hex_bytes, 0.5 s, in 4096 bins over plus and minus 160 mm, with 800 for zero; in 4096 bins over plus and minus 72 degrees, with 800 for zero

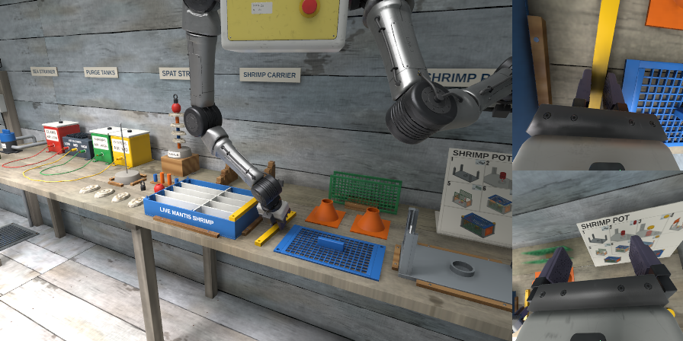R 685 124 893, 37 61 70, 88 1 -47, 94. L 79 510 956, 27 87 42, 84 0 -54, 22. Base. Camera 532, 0 32 95, 100 0 0

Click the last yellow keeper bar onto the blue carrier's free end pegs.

8008008008008008000008477F9773800800800FFB800800800
